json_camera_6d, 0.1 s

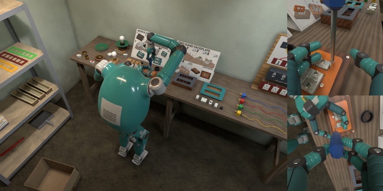R 64 -324 1837, 1 66 75, 65 -58 50, 12, tips 0 -14 146, 12 18 146, -12 12 146. L 71 -221 1950, 94 30 18, -11 74 -67, 50, tips 0 35 145, 12 -33 147, -12 -33 147. Base. Camera 2171, 0 -68 -73
{"right": {"position": [0.064, -0.324, 1.837], "rotation": [-0.760, -0.481, 0.437, 0.649, -0.575, 0.497], "gripper": 0.012, "thumb": [0.000, -0.014, 0.146], "index": [0.012, 0.018, 0.146], "middle": [-0.012, 0.012, 0.146]}, "left": {"position": [0.071, -0.221, 1.950], "rotation": [0.331, -0.606, -0.724, -0.105, 0.738, -0.666], "gripper": 0.050, "thumb": [0.000, 0.035, 0.145], "index": [0.012, -0.033, 0.147], "middle": [-0.012, -0.033, 0.147]}, "base": [0.000, 0.000, 0.000]}

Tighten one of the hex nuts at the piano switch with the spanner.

{"right": {"position": [0.066, -0.324, 1.837], "rotation": [-0.976, -0.158, 0.149, 0.217, -0.731, 0.647], "gripper": 0.001, "thumb": [0.000, -0.002, 0.141], "index": [0.012, 0.006, 0.142], "middle": [-0.012, 0.007, 0.144]}, "left": {"position": [0.072, -0.220, 1.950], "rotation": [0.332, -0.608, -0.721, -0.104, 0.737, -0.668], "gripper": 0.051, "thumb": [0.000, 0.035, 0.145], "index": [0.012, -0.033, 0.147], "middle": [-0.012, -0.033, 0.148]}, "base": [0.000, 0.000, 0.000]}
